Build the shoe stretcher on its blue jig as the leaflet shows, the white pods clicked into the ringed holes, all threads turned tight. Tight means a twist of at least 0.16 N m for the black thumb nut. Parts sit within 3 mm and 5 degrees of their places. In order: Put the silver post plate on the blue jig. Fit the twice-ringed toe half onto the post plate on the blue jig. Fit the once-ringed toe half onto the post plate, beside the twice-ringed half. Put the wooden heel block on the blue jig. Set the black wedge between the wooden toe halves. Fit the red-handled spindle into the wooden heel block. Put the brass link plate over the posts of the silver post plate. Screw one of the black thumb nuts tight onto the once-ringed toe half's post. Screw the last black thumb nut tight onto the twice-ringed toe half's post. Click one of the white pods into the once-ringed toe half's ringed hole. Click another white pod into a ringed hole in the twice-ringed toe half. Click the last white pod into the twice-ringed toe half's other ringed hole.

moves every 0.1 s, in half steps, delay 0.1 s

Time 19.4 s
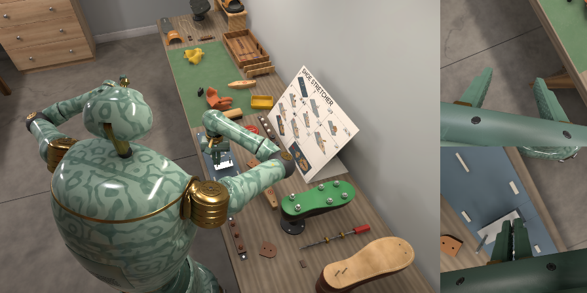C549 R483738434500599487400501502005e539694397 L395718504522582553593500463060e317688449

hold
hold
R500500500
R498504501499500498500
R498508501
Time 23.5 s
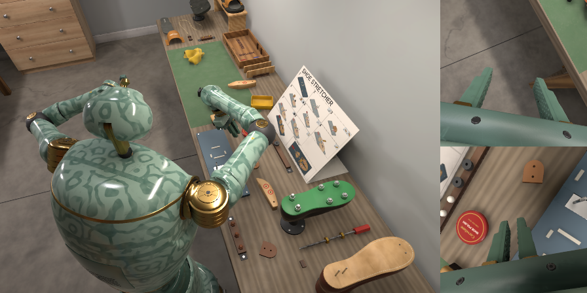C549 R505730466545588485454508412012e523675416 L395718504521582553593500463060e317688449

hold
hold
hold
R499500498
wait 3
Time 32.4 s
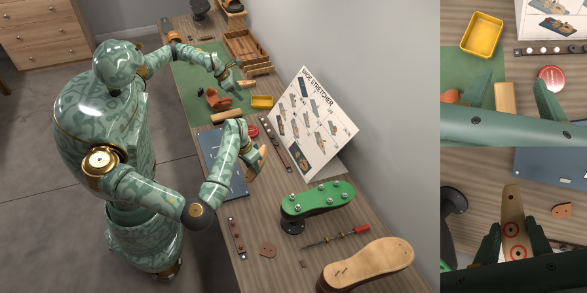C549 R517719412530595502445516582036e473681347 L513718519557582500501500400060e432688570

R457492518541564517500
R457496518538564521500e489504479
R458502520535562527500e490508485
R458506520533560532500
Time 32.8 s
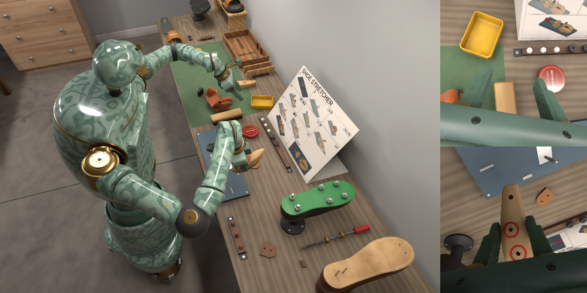C549 R507718417520596519497481598036e470681341 L513718519557582500501500400060e432688570

R457508518529560534500
R457512518527558538500
R459514517525556543500
R457516518523554544500
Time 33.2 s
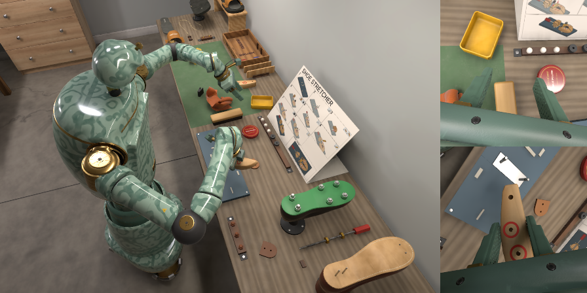C549 R500720420507595532541468586036e468681338 L513718519557582500501500400060e432688570

R459518517520552546500
R459520517517550550500
R459524517515548553500
R463528515513546550500
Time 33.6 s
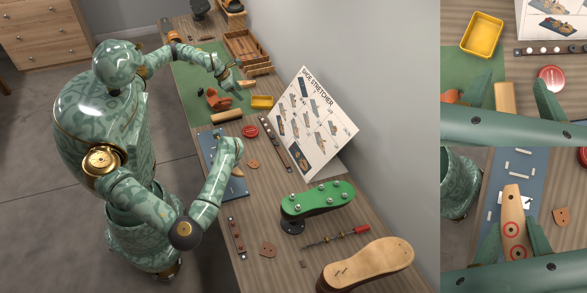C549 R490724424488588546580481557036e465685335 L513718519557582500501500400060e432688570

R470528511509534538500
R480524506505520527500
R492514502502510512500
hold
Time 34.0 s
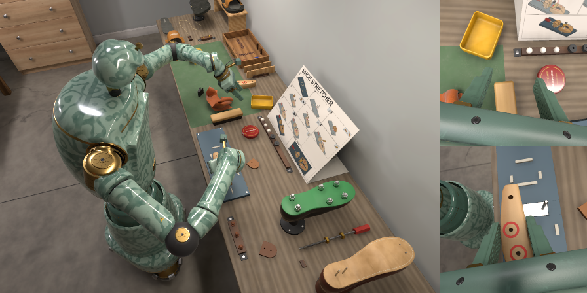C549 R485730427477581555593502537036e463690333 L513718519557582500501500400060e432688570

hold
hold
R498500501500498500500
R496504500
R496508500500498500500
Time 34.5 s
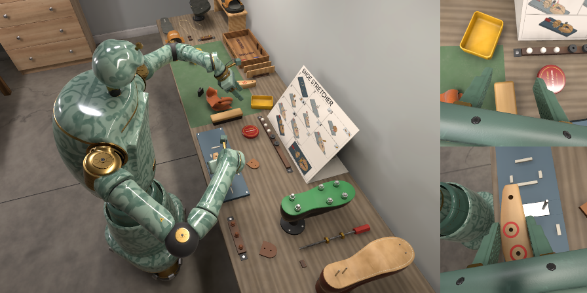C549 R485731427477580555593502537036e462690333 L513718519557582500501500400060e432688570

R497510499e499514503
R500510500
R500510500
R498510501
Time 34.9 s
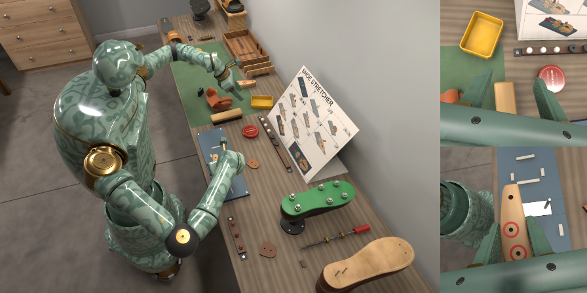C549 R485733427476580555593502537036e462692333 L513719519557582500501500400060e432688570

R497510499
R497510499
R500510500
R500510500
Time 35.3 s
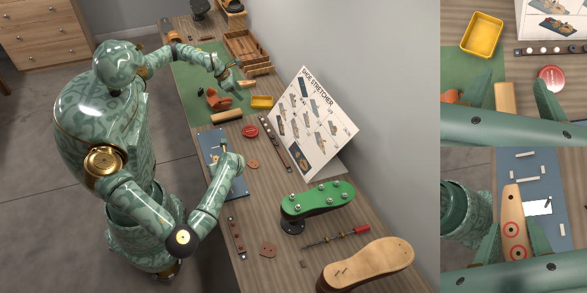C549 R484736427476580555593502537036e462694334 L513718519557582500501500400060e432688570

R500510500
R498510501
R498510501
R499510498
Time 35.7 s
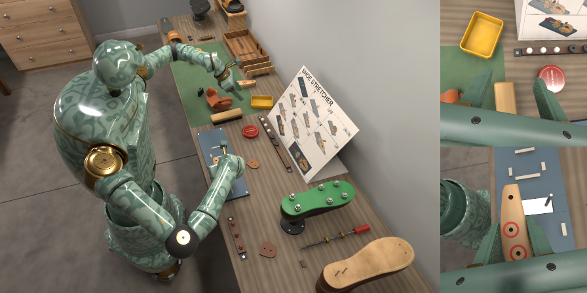C549 R485738427476580555593502538036e461695334 L513718519557582500501500400060e432688570

R499510498
R500510500
R500508500
R498508501
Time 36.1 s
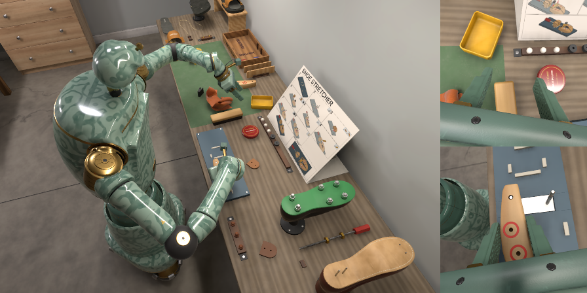C549 R485741427476580555593502537036e461696334 L513718519557582500501500400060e432688570

R497510499
R499510498
R500510500
R500510500
